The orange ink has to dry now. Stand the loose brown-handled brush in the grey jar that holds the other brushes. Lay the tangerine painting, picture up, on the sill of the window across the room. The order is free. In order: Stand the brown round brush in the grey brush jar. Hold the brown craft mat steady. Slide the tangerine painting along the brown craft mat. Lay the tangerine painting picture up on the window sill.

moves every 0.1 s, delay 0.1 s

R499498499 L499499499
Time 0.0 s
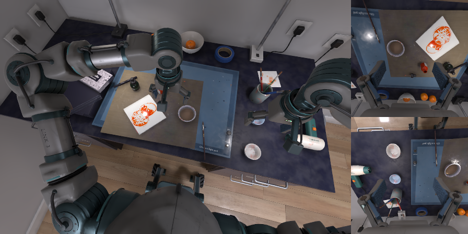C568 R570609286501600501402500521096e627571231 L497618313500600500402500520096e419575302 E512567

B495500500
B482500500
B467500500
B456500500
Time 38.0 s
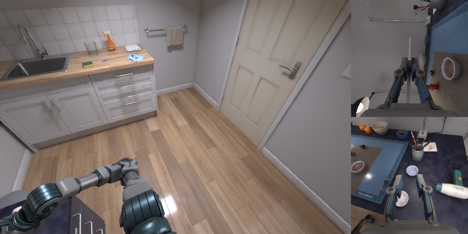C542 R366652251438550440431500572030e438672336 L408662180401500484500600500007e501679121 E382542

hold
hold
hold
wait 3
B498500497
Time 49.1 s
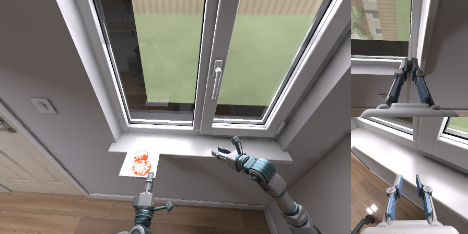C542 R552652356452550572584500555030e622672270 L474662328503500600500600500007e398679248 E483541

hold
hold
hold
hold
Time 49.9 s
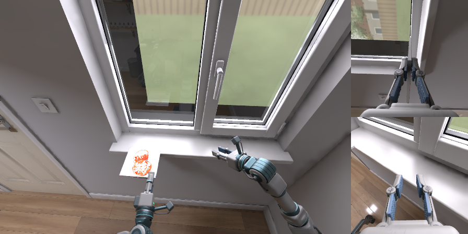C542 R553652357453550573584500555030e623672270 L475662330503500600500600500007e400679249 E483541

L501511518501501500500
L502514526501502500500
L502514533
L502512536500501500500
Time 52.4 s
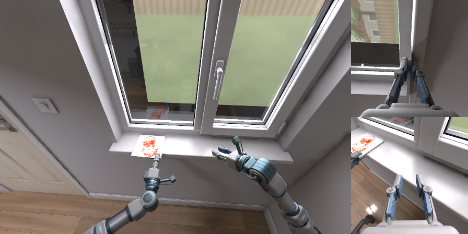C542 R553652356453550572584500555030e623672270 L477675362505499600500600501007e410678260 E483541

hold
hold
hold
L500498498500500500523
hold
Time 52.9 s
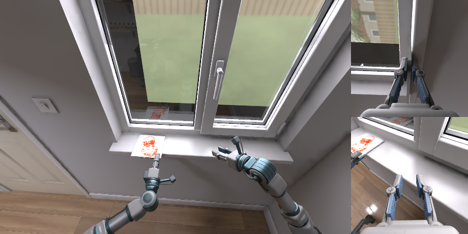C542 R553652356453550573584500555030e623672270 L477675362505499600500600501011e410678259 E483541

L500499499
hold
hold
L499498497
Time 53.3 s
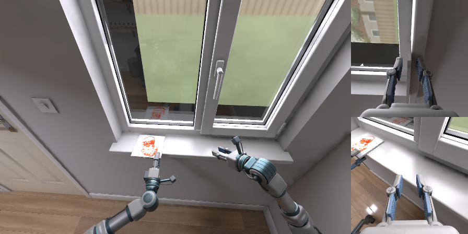C542 R553652356453550572584500555030e623672270 L477675362505500600500600500030e410678260 E483541

L499498494
L499498490
L499498486
L498498480
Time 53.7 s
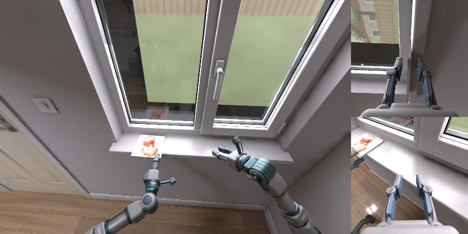C542 R553652356453550572584500555030e623672270 L477675358505500600500600500030e409679258 E483541

L497496474500500500500
L497494470
L497492467e489502488
L498491467
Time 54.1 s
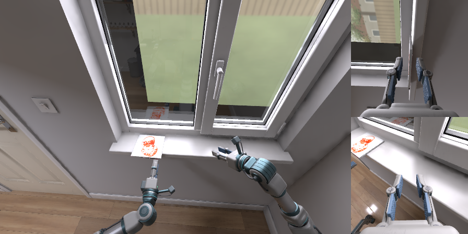C542 R553652356453550572584500555030e623672270 L476673346505500600500600500030e404680252 E483541

L498490470
L498491476
L498494483
L499496490
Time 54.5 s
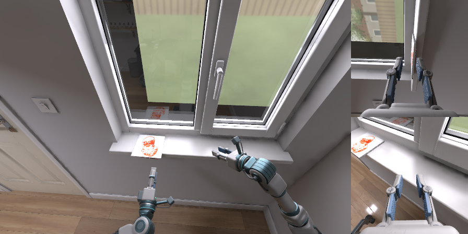C542 R553652356453550573584500555030e623672270 L476671335505500600500600500030e401681247 E483541

hold
hold
hold
hold
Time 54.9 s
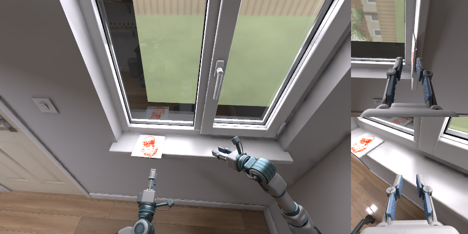C542 R553652356453550572584500555030e623672270 L476670335505500600500600500030e401682247 E483541

hold
hold
hold
hold
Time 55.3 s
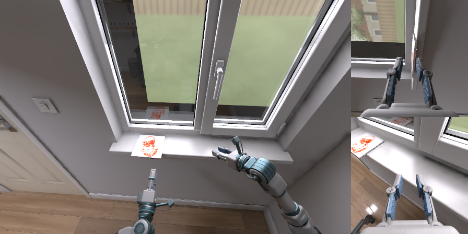C542 R553652356453550573584500555030e623672270 L476670335505500600500600500030e401682247 E483541

hold
hold
hold
hold
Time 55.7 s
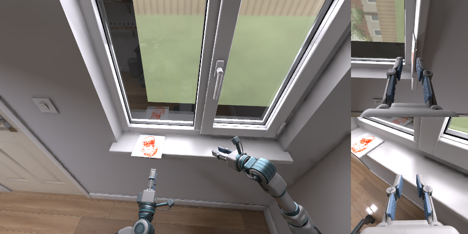C542 R553652356453550573584500555030e623672270 L476670335505500600500600500030e401682247 E483541

done
